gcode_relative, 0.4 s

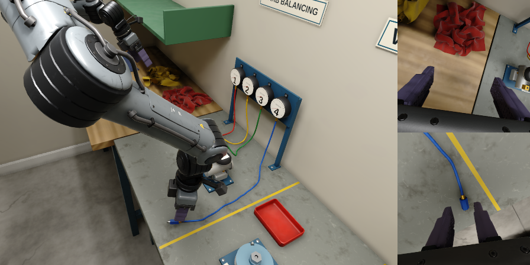R 267 -452 883, -15 8 -99, -42 -91 -1, 34. L 384 164 1069, 44 -11 -89, 12 -98 18, 94. Base. Camera 92 -834 1506, 39 67 -63, 88 -47 4

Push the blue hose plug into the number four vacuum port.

T1 G91 G1 X-5.3 Y3.1 Z-33.0 A-0.7 B0.7 C1.0 S34.2
